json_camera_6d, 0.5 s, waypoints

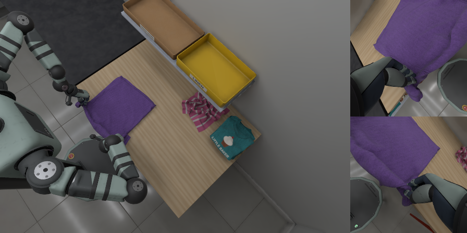R -335 146 1092, -42 46 78, 55 -56 62, 0, tips 15 45 100, 20 51 107, 3 48 105, -10 42 102. L -527 -74 1156, -30 59 75, -77 32 -55, 0, tips 12 -32 106, 18 -43 106, 4 -42 106, -10 -39 102. Base. Camera 1963, 6 -32 -95
{"right": {"position": [-0.335, 0.146, 1.092], "rotation": [-0.723, -0.690, 0.014, 0.548, -0.562, 0.620], "gripper": 0.000, "thumb": [0.015, 0.045, 0.100], "index": [0.020, 0.051, 0.107], "middle": [0.003, 0.048, 0.105], "ring": [-0.010, 0.042, 0.102]}, "left": {"position": [-0.527, -0.074, 1.156], "rotation": [0.571, 0.740, -0.356, -0.766, 0.325, -0.555], "gripper": 0.000, "thumb": [0.012, -0.032, 0.106], "index": [0.018, -0.043, 0.106], "middle": [0.004, -0.042, 0.106], "ring": [-0.010, -0.039, 0.102]}, "base": [0.000, 0.000, 0.000]}

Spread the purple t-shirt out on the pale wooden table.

{"right": {"position": [-0.335, 0.148, 1.096], "rotation": [-0.723, -0.690, 0.013, 0.548, -0.563, 0.619], "gripper": 0.000, "thumb": [0.016, 0.060, 0.090], "index": [0.017, 0.030, 0.098], "middle": [0.004, 0.040, 0.101], "ring": [-0.010, 0.042, 0.102]}, "left": {"position": [-0.528, -0.072, 1.161], "rotation": [0.571, 0.740, -0.355, -0.767, 0.327, -0.551], "gripper": 0.000, "thumb": [0.017, -0.067, 0.086], "index": [0.015, -0.021, 0.095], "middle": [0.004, -0.030, 0.100], "ring": [-0.010, -0.038, 0.102]}, "base": [0.000, 0.000, 0.000]}
